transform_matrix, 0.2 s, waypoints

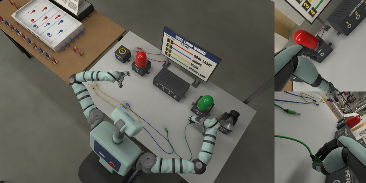R 584 -300 55, 5 11 -99, -2 99 11, 10, tips 12 29 103, 17 51 104, 3 52 104. L 491 270 179, 0 0 -100, -100 0 0, 81, tips 13 10 103, 18 -89 104, 3 -90 105. Base. Camera 33 -278 1526, 30 28 -91, 64 -77 -3
right matrix: -0.999 -0.020 0.045 0.584 -0.015 0.994 0.106 -0.300 -0.047 0.105 -0.993 0.055; gripper: 0.010; thumb: 0.012 0.029 0.103; index: 0.017 0.051 0.104; middle: 0.003 0.052 0.104
left matrix: 0.002 -1.000 -0.001 0.491 -1.000 -0.002 0.000 0.270 0.000 0.001 -1.000 0.179; gripper: 0.081; thumb: 0.013 0.010 0.103; index: 0.018 -0.089 0.104; middle: 0.003 -0.090 0.105
base: 0.000 0.000 0.000

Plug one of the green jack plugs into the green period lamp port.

right matrix: -0.998 -0.016 0.053 0.596 -0.010 0.994 0.105 -0.299 -0.055 0.105 -0.993 0.048; gripper: 0.000; thumb: 0.014 0.038 0.101; index: 0.017 0.045 0.102; middle: 0.003 0.050 0.103
left matrix: 0.002 -1.000 -0.002 0.491 -1.000 -0.002 -0.002 0.271 0.002 0.002 -1.000 0.178
base: 0.001 0.001 -0.001
